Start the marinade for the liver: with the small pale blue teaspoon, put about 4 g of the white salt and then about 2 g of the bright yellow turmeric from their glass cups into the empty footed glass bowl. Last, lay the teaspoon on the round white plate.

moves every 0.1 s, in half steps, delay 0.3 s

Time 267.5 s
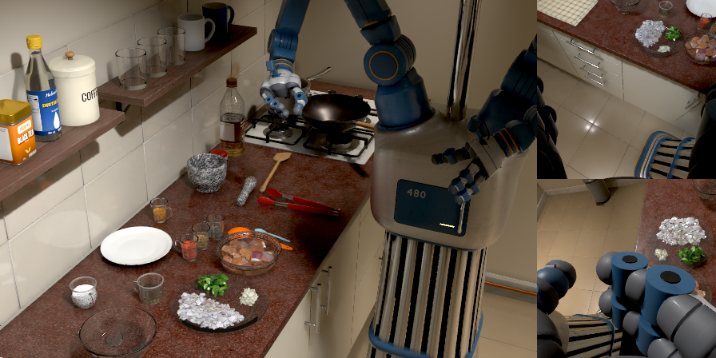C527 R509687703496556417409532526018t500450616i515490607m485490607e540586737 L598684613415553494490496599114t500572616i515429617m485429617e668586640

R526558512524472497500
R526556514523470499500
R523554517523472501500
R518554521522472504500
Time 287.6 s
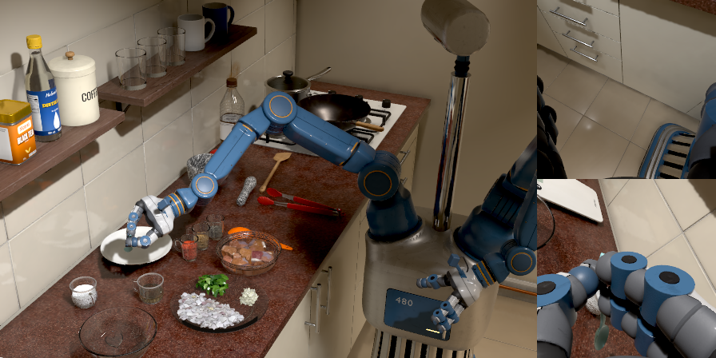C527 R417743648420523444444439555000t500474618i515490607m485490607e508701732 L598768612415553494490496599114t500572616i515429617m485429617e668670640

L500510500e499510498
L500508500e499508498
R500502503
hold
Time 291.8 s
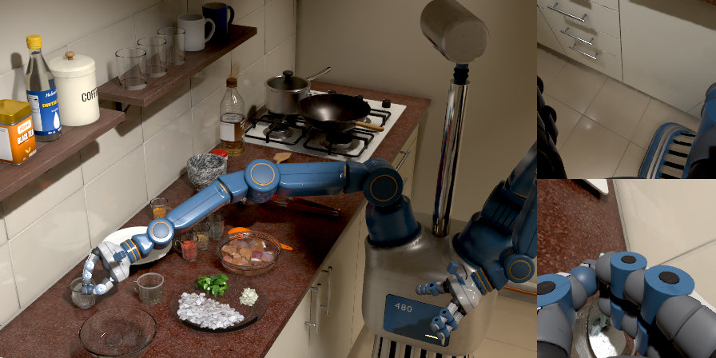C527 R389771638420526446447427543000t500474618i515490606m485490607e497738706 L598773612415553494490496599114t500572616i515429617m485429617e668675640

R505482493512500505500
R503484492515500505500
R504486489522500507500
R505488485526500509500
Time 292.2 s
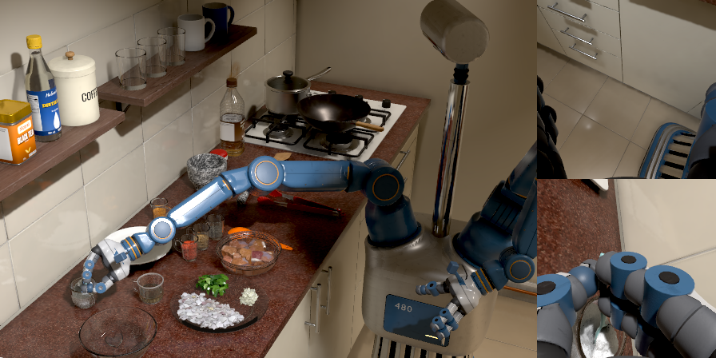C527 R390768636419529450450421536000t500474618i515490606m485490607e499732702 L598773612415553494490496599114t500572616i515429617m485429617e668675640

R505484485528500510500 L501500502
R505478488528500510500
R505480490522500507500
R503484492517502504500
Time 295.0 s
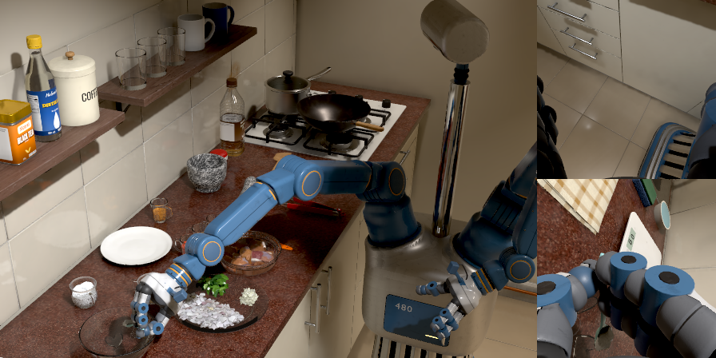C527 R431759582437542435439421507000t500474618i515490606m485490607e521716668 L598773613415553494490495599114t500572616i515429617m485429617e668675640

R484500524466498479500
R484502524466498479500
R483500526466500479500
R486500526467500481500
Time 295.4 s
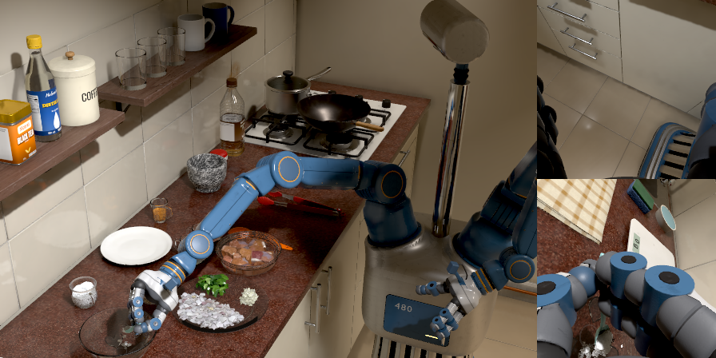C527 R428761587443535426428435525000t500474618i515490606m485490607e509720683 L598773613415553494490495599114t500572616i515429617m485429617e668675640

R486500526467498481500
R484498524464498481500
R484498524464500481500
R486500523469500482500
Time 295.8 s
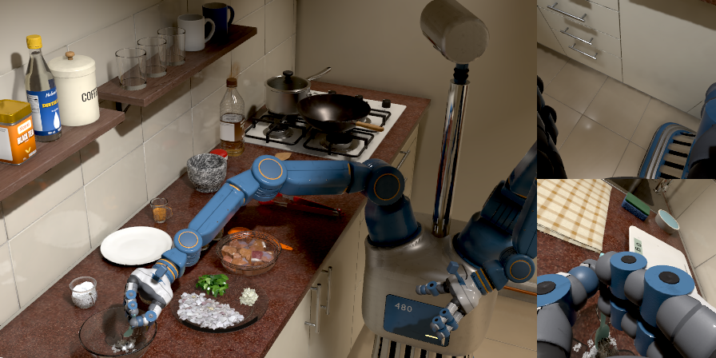C527 R424761593448524418419455538000t500474618i515490606m485490607e501731696 L598773613415553494490495599114t500572616i515429617m485429617e668675640

R490500519476500484500
R493502514482500489500
R497500505
R500500500497500500500
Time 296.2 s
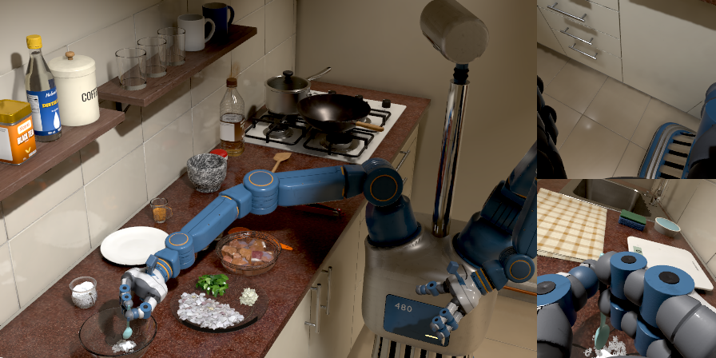C527 R421761599450510414414479547000t500474618i515490606m485490607e497748705 L598773613415553494490496599114t500572616i515429617m485429617e668675640

R502498499
hold
hold
hold
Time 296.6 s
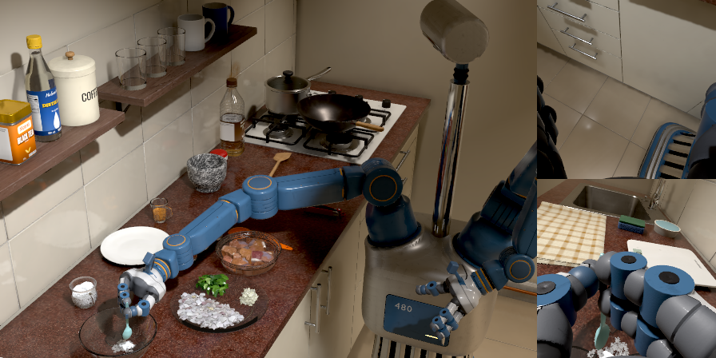C527 R420762600451508413414483548000t500474618i515490606m485490607e497751705 L598773613415553494490496599114t500572616i515429617m485429617e668675640

R505486496503500503500
R508470493508500506500
R512450495515502508500
R512440511519506510500
R506456553514512507500
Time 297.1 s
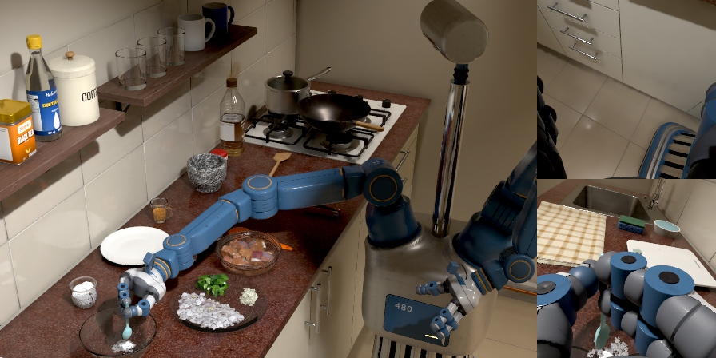C527 R420761599450508414414482548000t500474618i515490606m485490607e497750705 L598773613415553494490496599114t500572616i515429617m485429617e668675640

R500484594505516503500
R497496612500518500500
R497496612500520500500
R500496609500520500500
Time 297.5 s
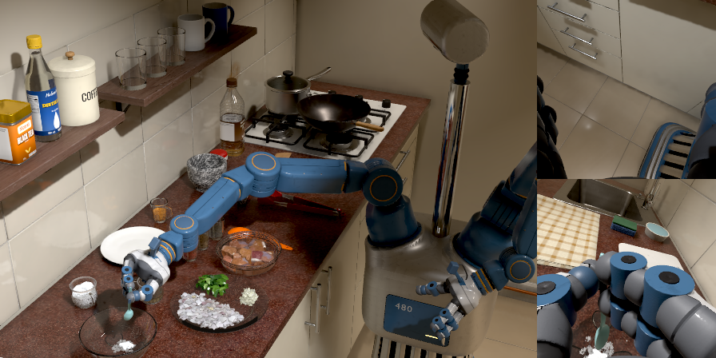C527 R423750603446514417418471549000t500474618i515490606m485490607e497733710 L599773612415553494490495599114t500572616i515429617m485429617e668675640

R499496610500518500500
R494496612500518500500
R496498610500520500500e526488578
R499498610501520502500e529490576
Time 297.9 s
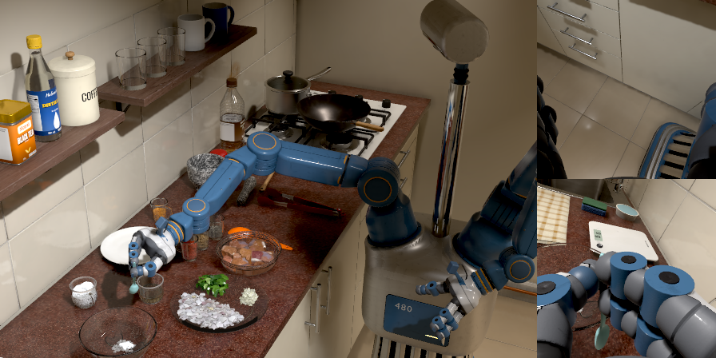C527 R422750630433515427427471562000t500474618i515490606m485490607e500728737 L598773613415553494490495599114t500572616i515429617m485429617e668675640

R497496612501520502500e532492573
R496496613500520500500
R496498610502520499500
R497498609502518499500
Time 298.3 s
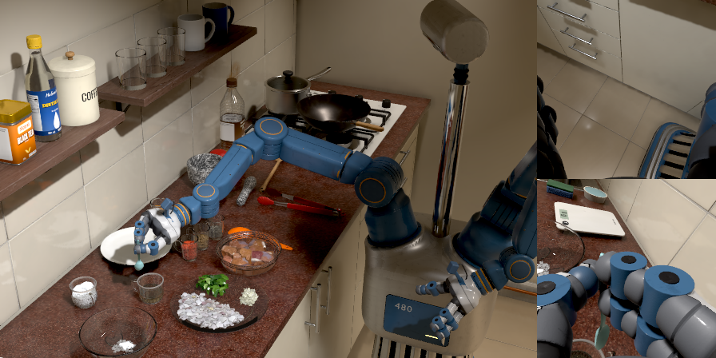C527 R421750651424515437435470570000t500474618i515490606m485490607e504726749 L598773613415553494490495599114t500572616i515429617m485429617e668675640

R499498610500518500500
R497498612500520500500
R497498612501520502500
R496498610501520502500
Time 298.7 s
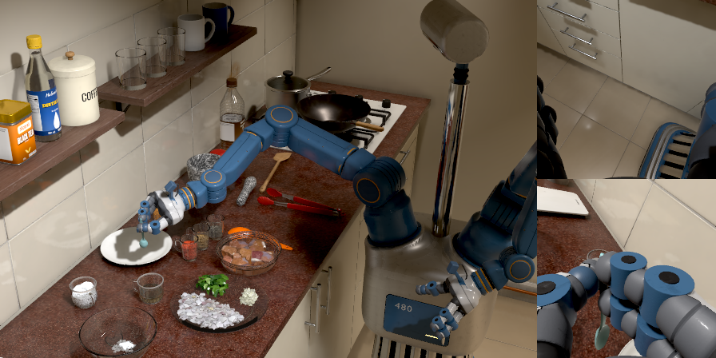C527 R421749676416516448446470579000t500474618i515490606m485490607e512723763 L598773613415553494490495599114t500572616i515429617m485429617e668675640

R496498607500520500500e543498542
R498498592500516500500
R498498574500512500500
R499498562501512502500e525526531
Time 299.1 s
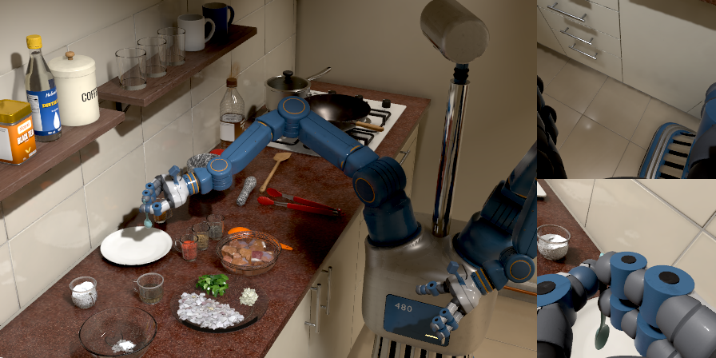C527 R420749700409516462459469586000t500474618i515490606m485490607e522720774 L598773613415553494490495599114t500572616i515429617m485429617e668675640

R498498558501512502500e520602547
R498502558500510500500e518638545
R498506558500508500500e517618528
R498504552501506502500e515592514
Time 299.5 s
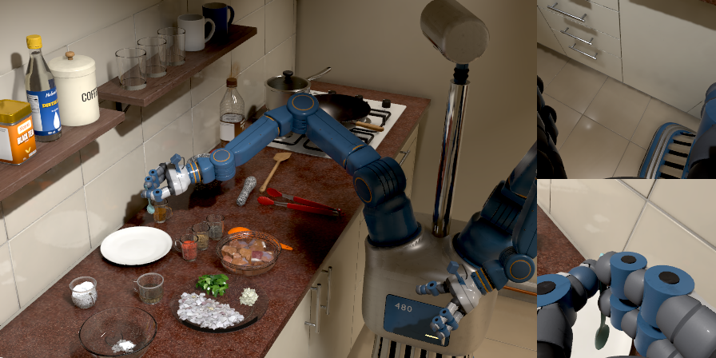C527 R419748717405515471468469589000t500474618i515490606m485490607e529722781 L598773613415553494490496599114t500572616i515429617m485429617e668675640

R499508557501506502500e519588510
R500516572500506500500e522596504
R500518569e525586502
R500518548e517558498
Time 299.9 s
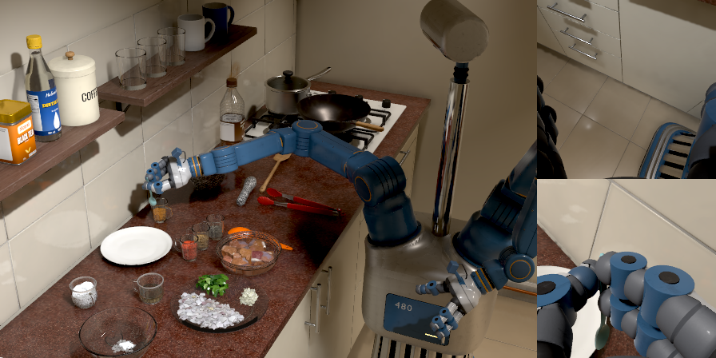C527 R419749730404515477474469591000t500474618i515490606m485490607e533747788 L598773613415553494490495599114t500572616i515429617m485429617e668675640

R500512527e507532496
hold
hold
hold
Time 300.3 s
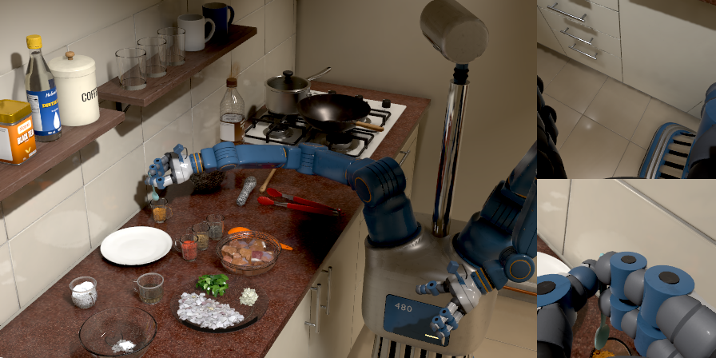C527 R419753744403516480476469592000t500474618i515490606m485490607e538765789 L598773613415553494490496599114t500572616i515429617m485429617e668675641

hold
hold
hold
hold
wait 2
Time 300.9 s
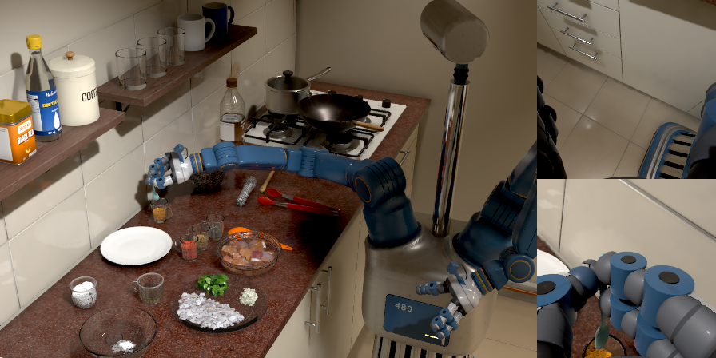C527 R419753744403516480476469592000t500474618i515490606m485490607e538766789 L598773613415553494490496599114t500572616i515429617m485429617e668675640

R501512502
R501526504
R502540506500500497500e506528495
R502546506
R501542504
R501534504502500499500
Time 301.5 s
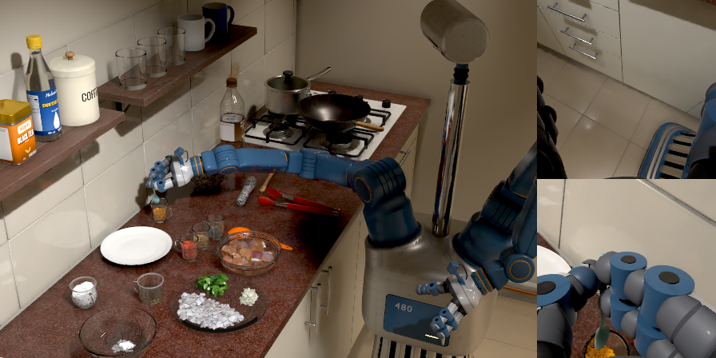C527 R419758745403516480476469592000t500474618i515490606m485490607e539769788 L598773613415553494490496599114t500572616i515429617m485429617e668675640

R501528504504500499500e505516496
R501524502506500498500e505516496
R499518498510500496500
R499512496516500497500
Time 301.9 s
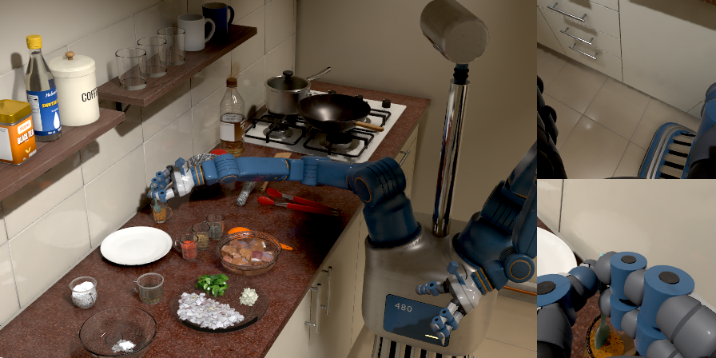C527 R419765746404517480475468592000t500474618i515490606m485490607e540773788 L598773613415553494490496599114t500572616i515429617m485429617e668675640

R499506493522500494500
R498504491526500490500
R496500490529500491500
R497494487527500492500e482462500
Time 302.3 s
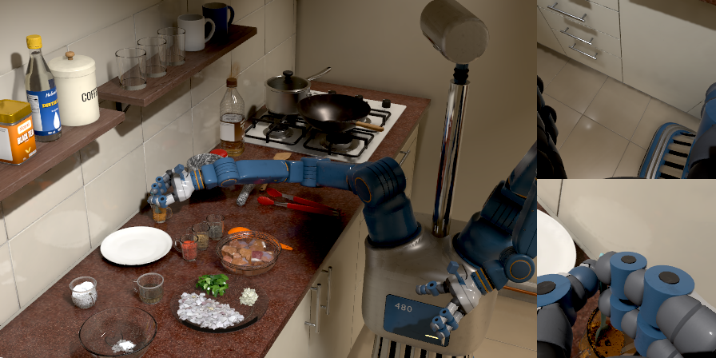C527 R419769745404521482475460588000t500474618i515490606m485490607e540774787 L598773613415553494490496599114t500572616i515429617m485429617e668675640

R495494483527500492500e478464496
R495494483527500492500e476462494
R495494483527500492500
R495496483529500491500
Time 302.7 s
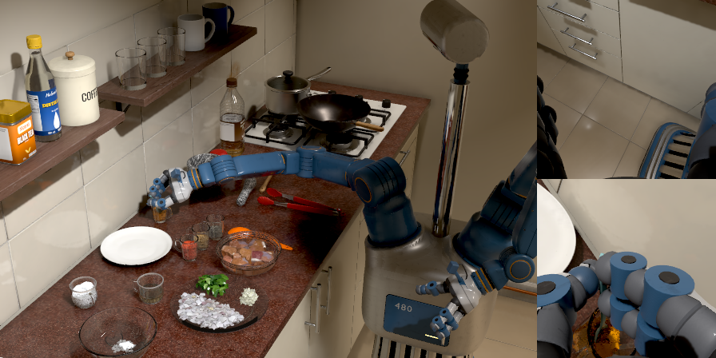C527 R418769743406531487472444578000t500474618i515490606m485490607e536765788 L598773613415553494490496599114t500572616i515429617m485429617e668675640

R495498483529500491500
R495498483527500492500
R495496486527500492500e474466483
R497492487527500492500
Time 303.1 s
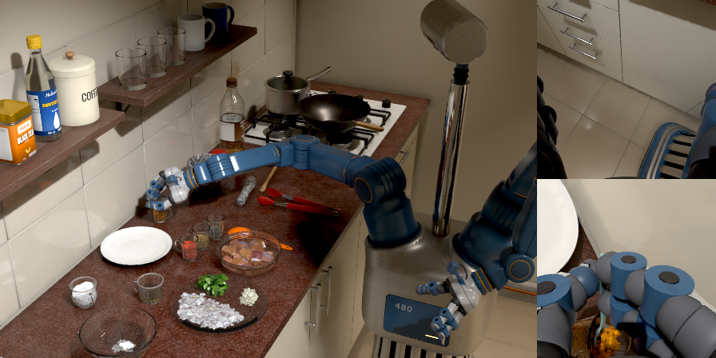C527 R417768739408538495468431564000t500474618i515490606m485490607e531756786 L598773613415553494490496599114t500572616i515429617m485429617e668675640

R495482486527500492500
R497472487527502492500
R498470489522500494500
R499476493514500495500
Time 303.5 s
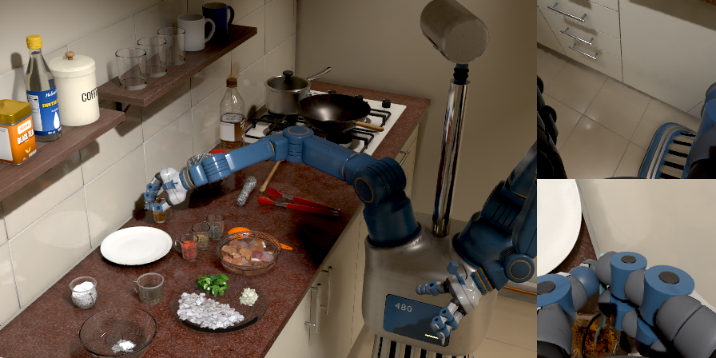C527 R416767735410544503463421549000t500474618i515490606m485490607e526748783 L598773613415553494490496599114t500572616i515429617m485429617e668675640

R500486497
R500494500
hold
hold
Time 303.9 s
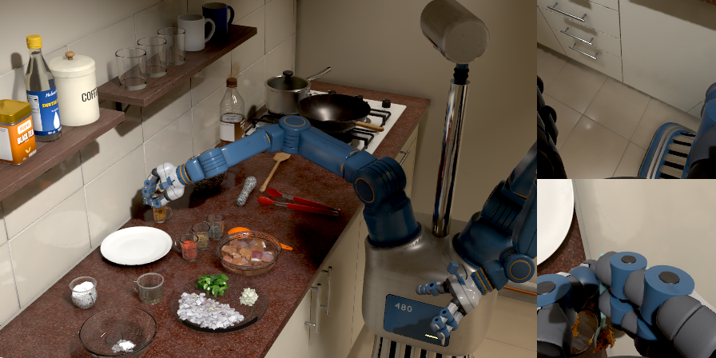C527 R416761733412547510460416537000t500474618i515490606m485490607e522737779 L598773613415553494490496599114t500572616i515429617m485429617e668675640

hold
hold
R500500500 L500498500
L500494500
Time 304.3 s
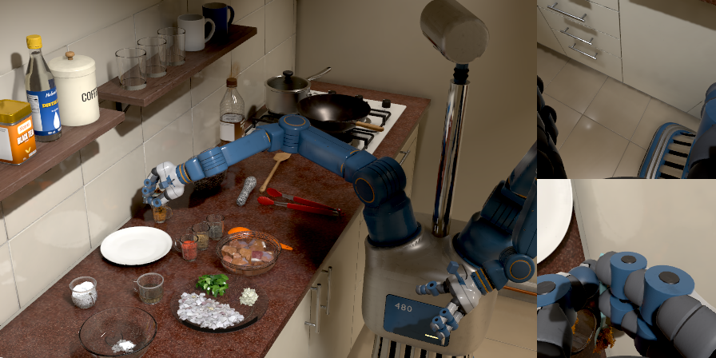C527 R416761733412547510460416537000t500474618i515490606m485490607e522737779 L598773613415553494490496599114t500572616i515429617m485429617e668675640

R500502500e498504501 L500490500e500490500
Re498500501 L500484500e499482496
Re498492501 L500478500e499476496
Re498490501 L500474500e499472498
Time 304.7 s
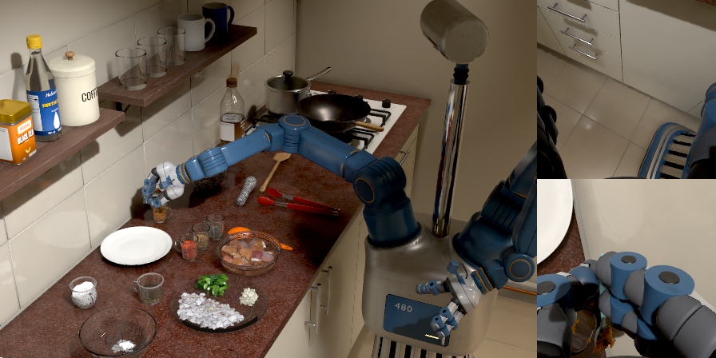C527 R416761733412547510460416537000t500474618i515490606m485490607e522737779 L598772613415553494490496599114t500572616i515429617m485429617e668674641

Re498490501 L500468500e500468500
Re500488500 L500464500e500464500
Re500486500 L500460500e500460500
Re500486500 L500458500e500458500
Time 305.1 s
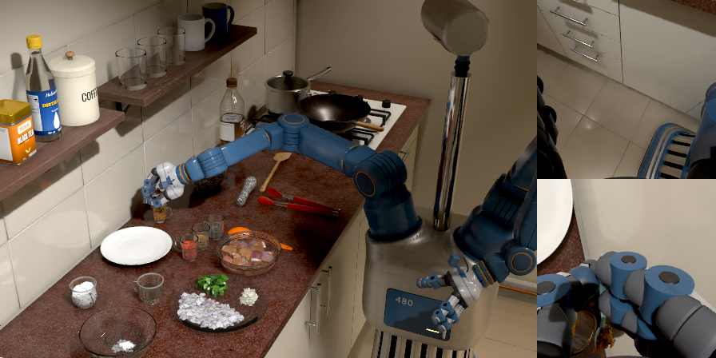C527 R416761733412546510460416537000t500474618i515490606m485490607e521736779 L598767613415553494490496599114t500572616i515429617m485429617e668670640

Re500486500 L501458502e500458500
Re499486498 L501458502e500458500
Re500486497 L500460500e499460498
Re500486497 L500462500e497462497
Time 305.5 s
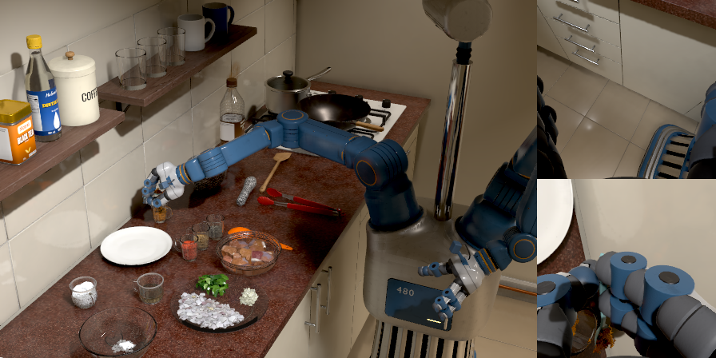C527 R416761733412546510460416537000t500474618i515490606m485490607e521732779 L598757613415553494490496599114t500572616i515429617m485429617e668659641

Re500486497 L500464500e499464498
Re500488497 L500468500e500468500
Re502492499 L500472500e500472500
R500498500e502492499 L500476500e500478500
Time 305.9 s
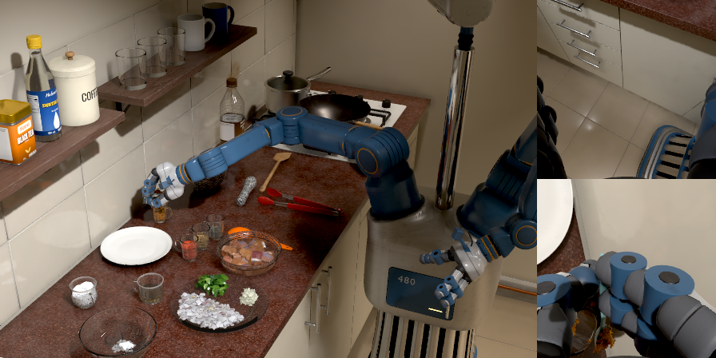C527 R416761733412546510460416537000t500474618i515490606m485490607e521730779 L598749613415553494490496599114t500572616i515429617m485429617e668652641

R500498500 L500482500e500484500
L500490500e500490500
hold
hold
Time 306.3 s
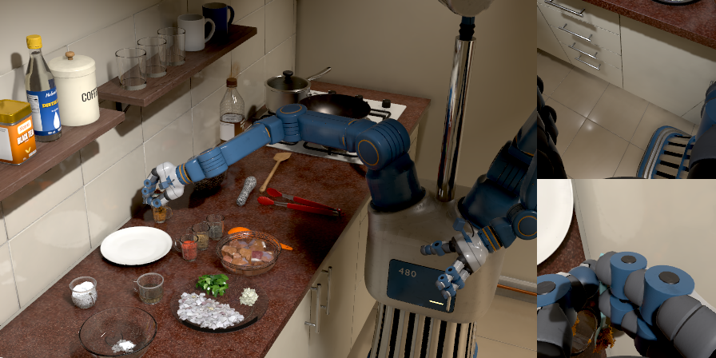C527 R416761733412547510460416537000t500474618i515490606m485490607e521728778 L598744613415553494490496599114t500572616i515429617m485429617e668646640

R502498499
R502496487500498500500
R503496470500496500500
R505496445500492500500
R508494424498488501500e479508476
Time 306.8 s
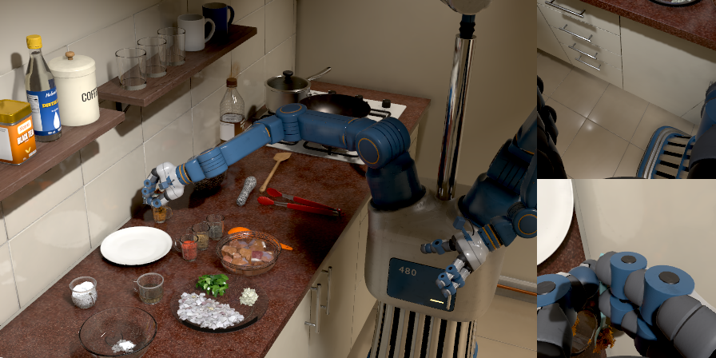C527 R416761733412547510460416537000t500474618i515490606m485490607e521727778 L598743613415553494490496599114t500572616i515429617m485429617e668645640

R509494407498486501500e475514469
R511494397498486501500e469510461
R511494392498484501500e467504460
R511494392498484501500e466508452
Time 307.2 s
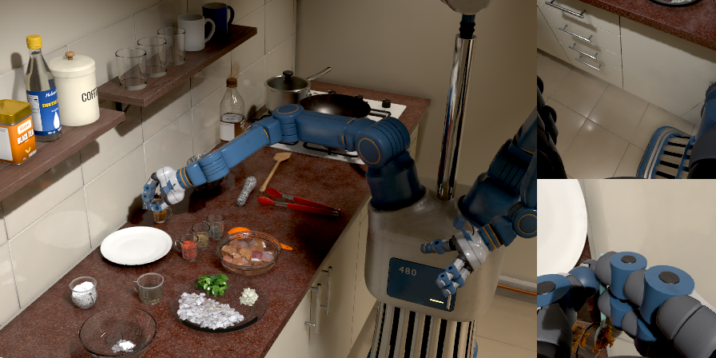C527 R417760720411546504458416535000t500474618i515490606m485490607e517728773 L598743613415553494490496599114t500572616i515429617m485429617e668645640

R510494393498484501500e468504451
R510494393498484501500e467506444
R511496392500484500500e470506444
R513496393498484501500e471504443
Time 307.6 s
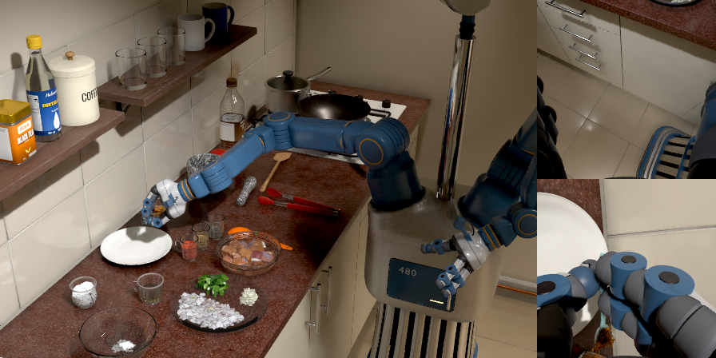C527 R419759699411545494455416531000t500474618i515490606m485490607e511729766 L598743613415553494490496599114t500572616i515429617m485429617e668645641

R513496393498484501500e474506440
R511494394498484501500e476508436
R511494394498484501500e477502435
R511498394498484501500e480504432
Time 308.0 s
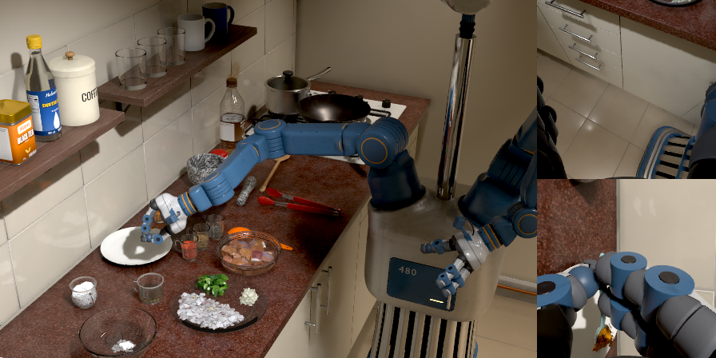C527 R422759676412545483453416526000t500474618i515490606m485490607e505730753 L598743612415553494490495599114t500572616i515429617m485429617e668645640

R511496394498484501500e483504429
R512496396498484501500e487504431
R512496396498482501500e489502427
R511498397498484501500e493502426
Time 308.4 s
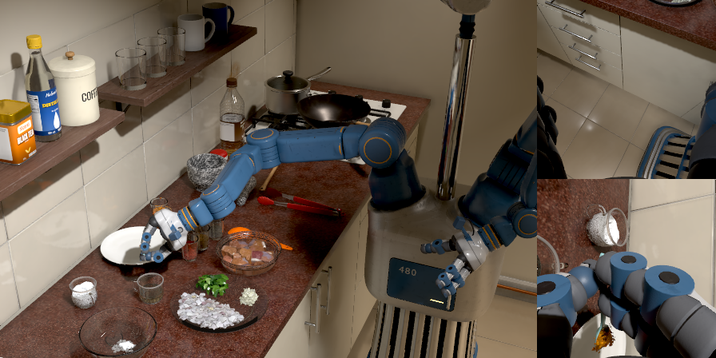C527 R425758649415544471450416520000t500474618i515490606m485490607e499732735 L598743613415553494490496599114t500572616i515429617m485429617e668645640

R511500397498484501500e498502425
R512500396498484501500e502502424
R512500399498484501500e505502421
R512500399498484501500e509498420
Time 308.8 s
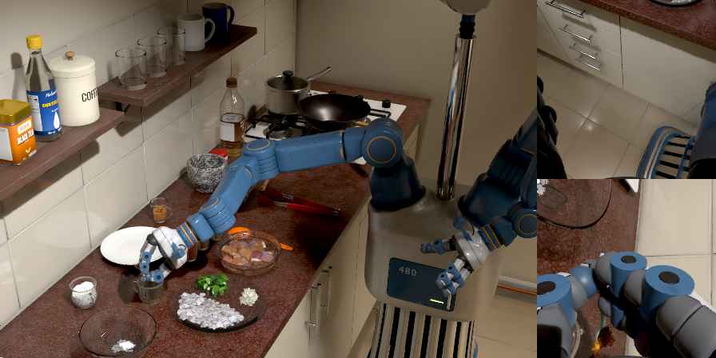C527 R427757626418542461449415515000t500474618i515490606m485490607e498732718 L598743613415553494490496599114t500572616i515429617m485429617e668645640

R512500399498484501500e514496416
R511500400498484501500e520494413
R511500403498484501500e526494411
R509500410496486498500e532494416
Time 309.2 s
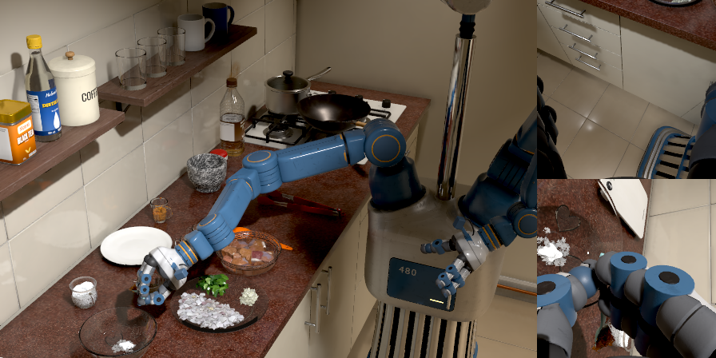C527 R429758604423541451448415510000t500474618i515490606m485490607e500732700 L598743613415553494490496599114t500572616i515429617m485429617e668645640

R502504445485490492500
R493504483475494487500
R486504512469498482500
R486506523467498481500 L500498503
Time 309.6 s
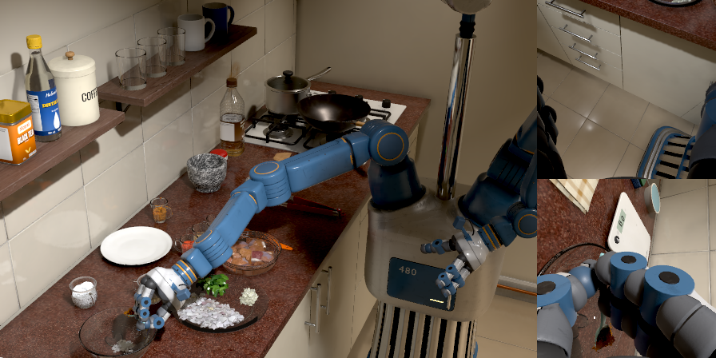C527 R432758583430540441447416506000t500474618i515490606m485490607e506731684 L598743612415553494490495599114t500572616i515429617m485429617e668645640

R486506526467500481500
R486504526467500481500
R486504526467500481500
R486502526467500481500
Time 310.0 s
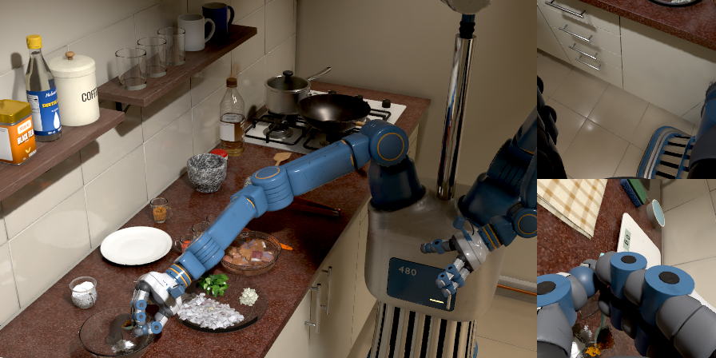C527 R429759585436535432436427523000t500474618i515490606m485490607e504736689 L598743613415553494490496599114t500572616i515429617m485429617e668645640

R486502526469500482500
R486504526469500482500
R486502526467500481500
R486500526467500481500
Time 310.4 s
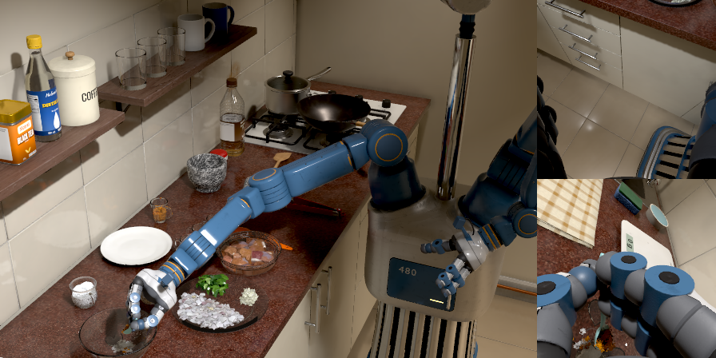C527 R426760590440527425427443538000t500474618i515490606m485490607e503739694 L598743613415553494490496599114t500572616i515429617m485429617e668645640

R486500526469500482500
R486502523470500484500
R489502518477500486500
R493502514484500490500
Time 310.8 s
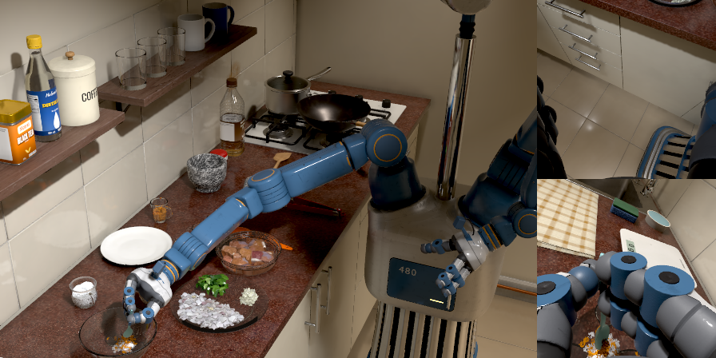C527 R423761596443517420421464549000t500474618i515490606m485490607e503742699 L598743613415553494490496599114t500572616i515429617m485429617e668645640

R497500508
hold
R500498500500500500500
hold
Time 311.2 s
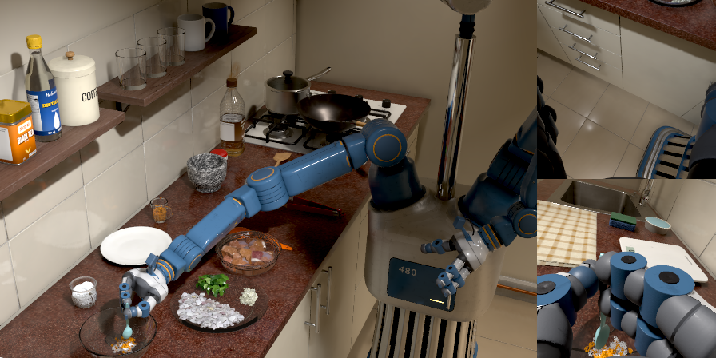C527 R420761600444508418418482554000t500474618i515490606m485490607e502742700 L598743613415553494490496599114t500572616i515429617m485429617e668645640

R502496499
R503486495504500502500
R505472493510500505500
R509452495518500508500
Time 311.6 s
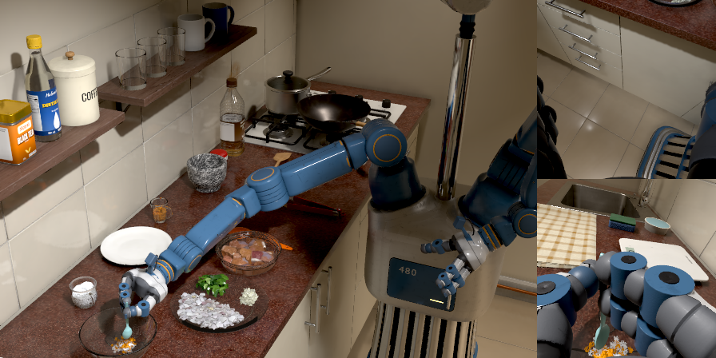C527 R420761600444508417418483554000t500474618i515490606m485490607e502742700 L598743613415553494490496599114t500572616i515429617m485429617e668645640

R508442503525500510500e491484524
R502458536528502505500e486478544
R493486570531504499500
R486500590531506496500
